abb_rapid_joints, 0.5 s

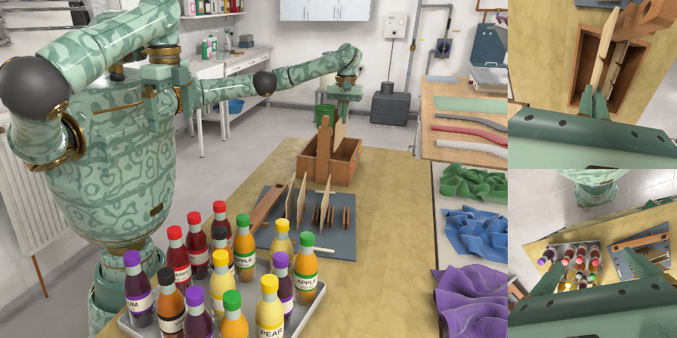R joints 135 31 -78 112 -97 131 -138, 333 -102 1207, 0 0 -100, 0 100 0, 110. L joints 100 47 -61 45 125 -143 -38, 584 503 1059, 0 -1 -100, -100 -3 0, 3. Torso joints 282. Base. Camera 826 -724 1440, -39 82 -42, 91 42 -2
T_ROB_R: MoveAbsJ [135.1,30.9,-78.2,111.9,-96.8,130.6,-138.0], vmax, fine, tool0;
T_ROB_R: g_MoveTo 110.0;
T_ROB_L: MoveAbsJ [100.4,46.6,-61.2,44.7,125.3,-142.9,-37.7], vmax, fine, tool0;
T_ROB_L: g_MoveTo 3.3;
Set_torso [281.5];
Set_base [0.0,0.0,0.0];

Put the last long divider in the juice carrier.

T_ROB_L: MoveAbsJ [97.5,48.6,-59.9,45.9,122.5,-139.9,-41.1], vmax, fine, tool0;
T_ROB_L: g_MoveTo 0.3;
